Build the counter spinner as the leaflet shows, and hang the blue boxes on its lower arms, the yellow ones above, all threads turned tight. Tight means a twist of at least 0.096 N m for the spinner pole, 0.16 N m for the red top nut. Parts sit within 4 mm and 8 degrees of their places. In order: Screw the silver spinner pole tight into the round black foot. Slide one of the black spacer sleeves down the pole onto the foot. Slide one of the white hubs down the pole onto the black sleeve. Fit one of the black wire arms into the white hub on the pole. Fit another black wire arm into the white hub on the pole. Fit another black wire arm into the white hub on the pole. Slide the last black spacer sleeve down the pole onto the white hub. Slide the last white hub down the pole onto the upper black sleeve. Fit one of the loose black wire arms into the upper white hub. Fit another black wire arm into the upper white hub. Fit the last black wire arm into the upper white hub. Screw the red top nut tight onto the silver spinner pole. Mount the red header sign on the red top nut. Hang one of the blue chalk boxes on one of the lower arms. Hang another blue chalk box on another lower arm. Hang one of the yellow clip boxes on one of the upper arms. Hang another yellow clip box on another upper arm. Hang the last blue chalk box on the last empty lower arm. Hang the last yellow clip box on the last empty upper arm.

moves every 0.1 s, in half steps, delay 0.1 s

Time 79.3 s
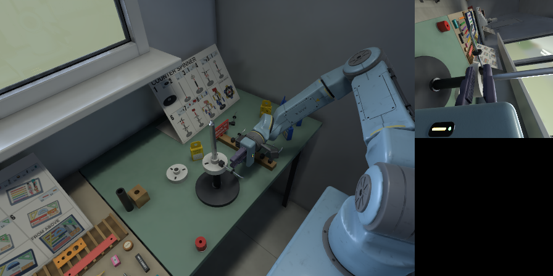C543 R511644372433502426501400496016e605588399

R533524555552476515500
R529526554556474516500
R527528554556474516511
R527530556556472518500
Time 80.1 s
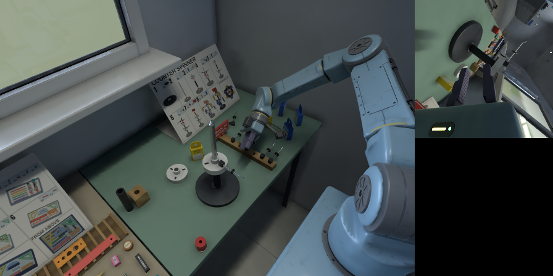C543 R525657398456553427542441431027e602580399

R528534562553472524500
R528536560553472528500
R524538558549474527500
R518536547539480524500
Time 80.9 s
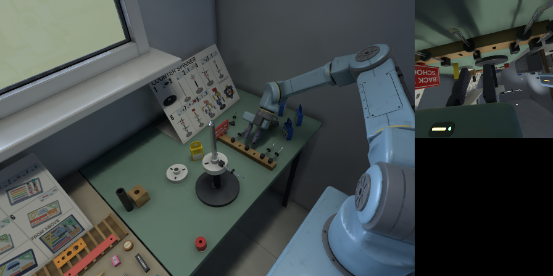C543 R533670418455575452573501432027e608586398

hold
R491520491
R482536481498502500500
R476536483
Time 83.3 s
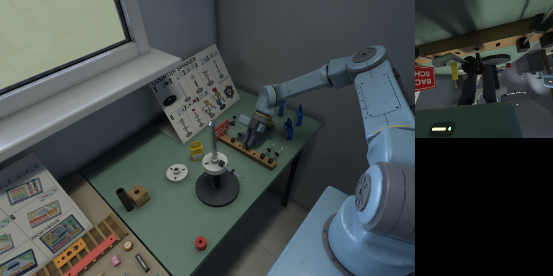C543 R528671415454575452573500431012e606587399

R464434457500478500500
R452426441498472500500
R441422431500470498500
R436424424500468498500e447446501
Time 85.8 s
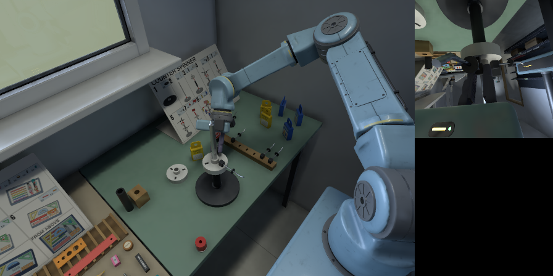C543 R500643382484576437597501476012e578565400

hold
R500504500
hold
R502502500
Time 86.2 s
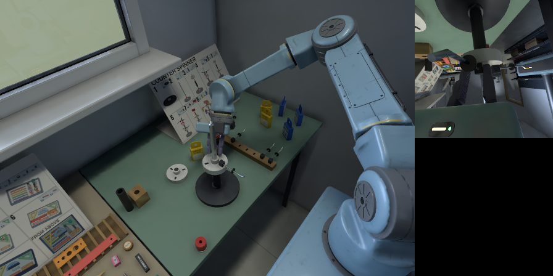C543 R500645382484576437597501476026e578567400

R506500499
R508500497
R506500499
hold
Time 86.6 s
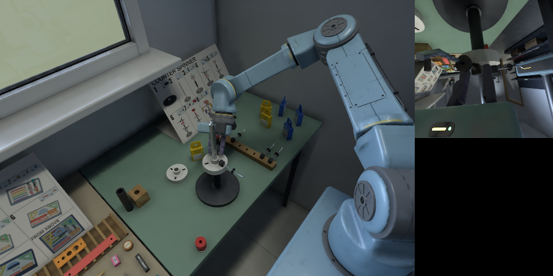C543 R501646381484576437597501476026e579567400

hold
hold
R504482515
R510464532
R528460544501508496500e527478492
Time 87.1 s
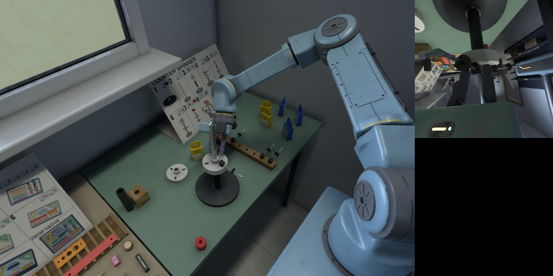C543 R501644383484576437597501476026e580566400

R548470549501514494493e544478490
R574500549505522491500e560478486
R593532543510526487494e571484484
R602552538514526486500e573490482
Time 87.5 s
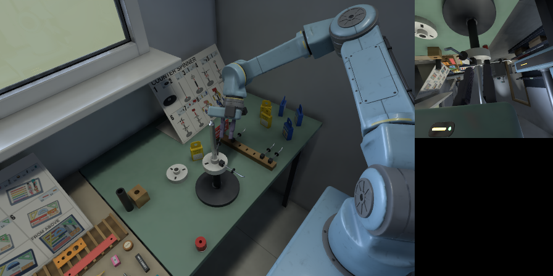C543 R512639393481578441594497466019e589561398

R600562538518526486500
R594568537520526487500
R590574539524526487500
R580578537528524488500
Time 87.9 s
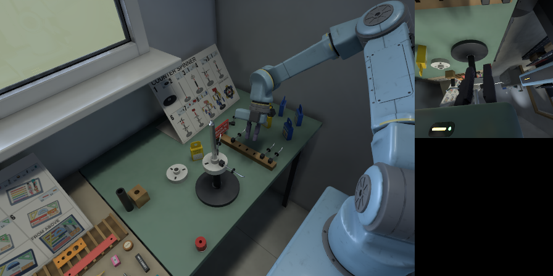C543 R533652401478587455585494447017e603560394

R564576533528520488500
R539566524521516491500
R518552515515510494500
R505528507508504497500
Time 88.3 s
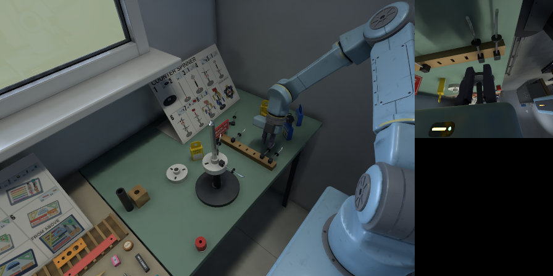C543 R547668408480595475575498434017e606560393

hold
hold
hold
R495518495502502500500
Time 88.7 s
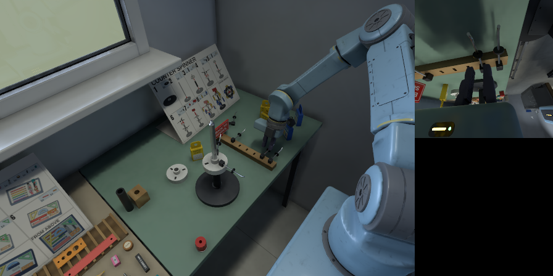C543 R548672409481596479573500432017e605561394

R489536492e488526512
R487538494e488530512
R488528498
R492514501
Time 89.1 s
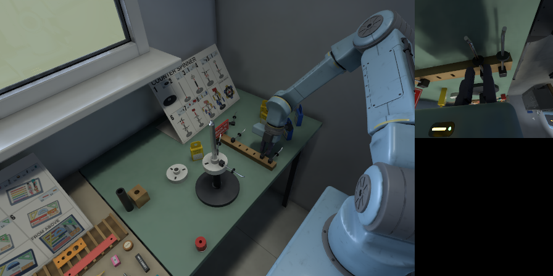C543 R546678408480596480573500431017e602567397

hold
hold
R500502500500500500483
hold
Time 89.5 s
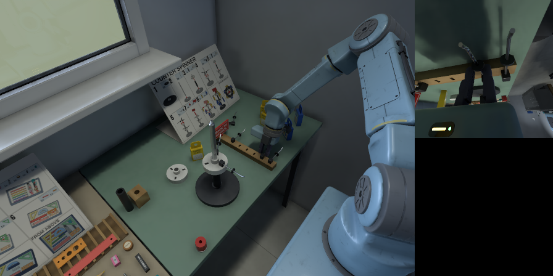C543 R545679408480596480573500431017e602567397

hold
hold
hold
hold
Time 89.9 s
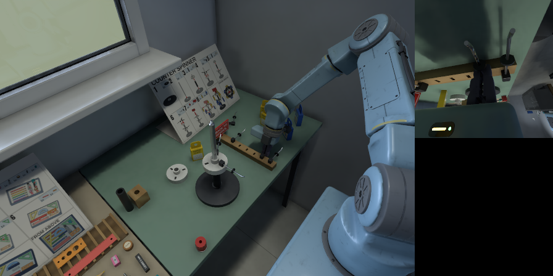C543 R545679408480596480573500432002e602567397

R500498500
R500488500
R500474500
R500470500
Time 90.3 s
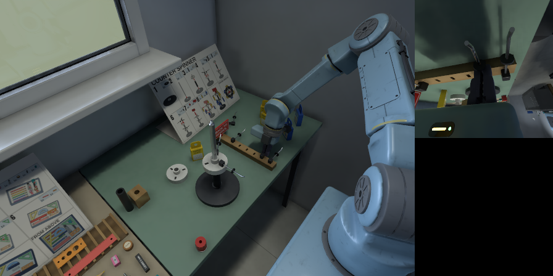C543 R545678408480596480573500431002e602566397

R500474500
R500486500
R500494500
hold
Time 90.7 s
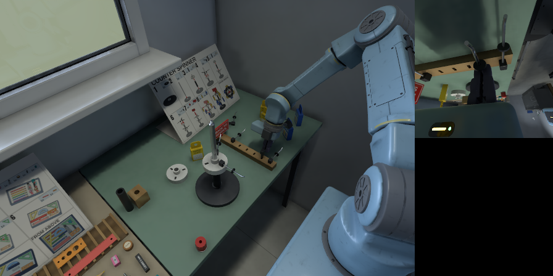C543 R545673408481596480573500432002e602562395

hold
R492474499498514498500
R482446498496528497500
R466420495495538495500
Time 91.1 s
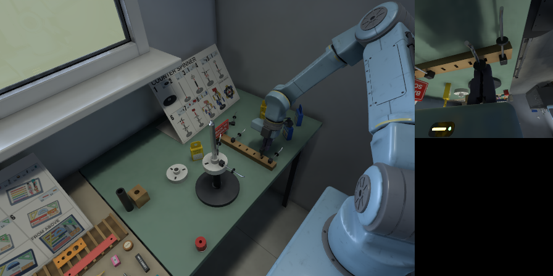C543 R543667408479596481565499424002e602557393

R451408491493548493500
R433400489493554493500
R423402485493556493500e446420468
R419408485495558491500e436424465
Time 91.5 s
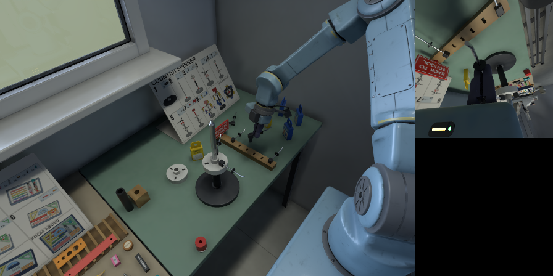C543 R530646406478596484531492405002e592539387

R414412482495560489500
R410414481497562490500
R410418481497564490500
R412426478497564490500
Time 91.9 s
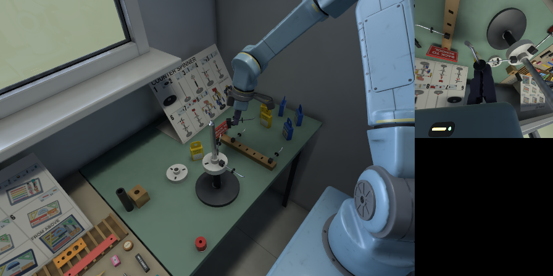C543 R511627402480598492483489402002e574523376

R414432478500564488500
R418440477502566488500
R425448475502566488500
R431456476502566488500
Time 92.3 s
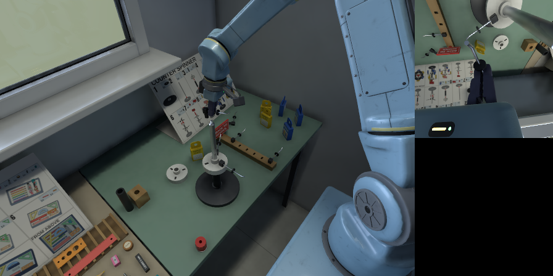C543 R495615397487599500442492419002e559515366

R437466477504564488500
R443476476504566488500
R449482473506566489500e438502465
R457490472506566487500
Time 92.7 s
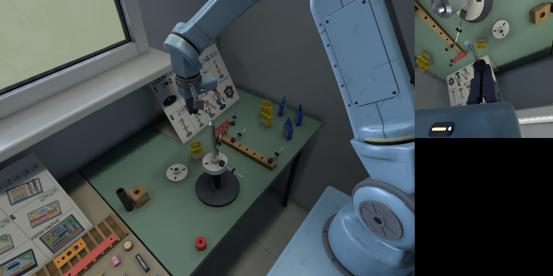C543 R481609392497600507410500457002e543512355

R465500473508566489500
R472512472510566489500
R482520471509566491500
R490530470509566491500
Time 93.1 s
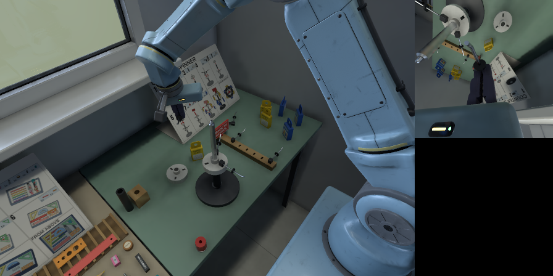C543 R474610385512599511401511513002e527514346

R498534473509562493500
R500524484506538497500
hold
R502498500500502500500
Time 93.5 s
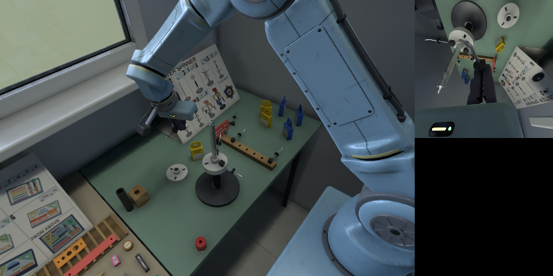C543 R474615381519598511410513541002e522516343

hold
R500504498500504500500
R508526489504528499500
R517550478510552497500
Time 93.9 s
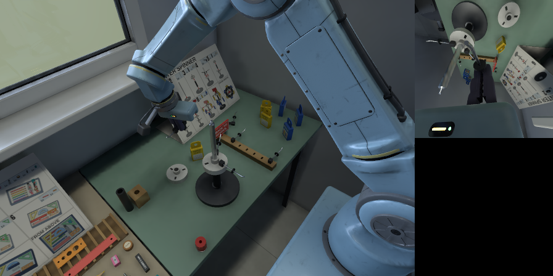C543 R475617380520597511414512550002e520517343

R526564471512562498500e471518490
R534568474512566500500e475518494
R539568479512566502500e475518494
R537566481512562504500e475518494
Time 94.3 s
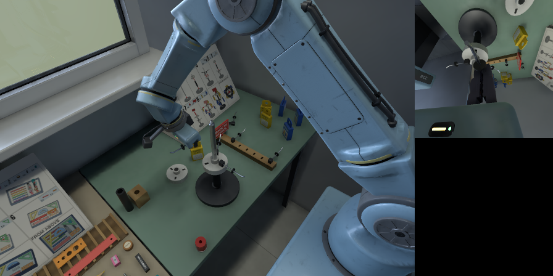C543 R482632375526596509448506585002e514521341

R524554487509544505500e478518499
R511540495506524503500e483518504
R504520499
R502506498500502500500
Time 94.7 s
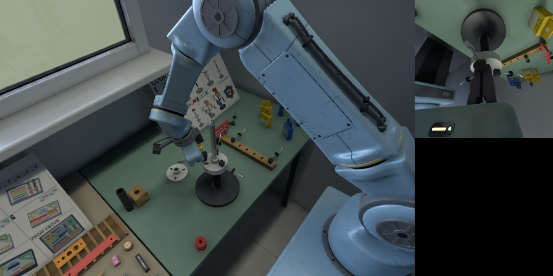C543 R485641373526596508469501595002e510525341

R500500500
hold
hold
hold
R502510498
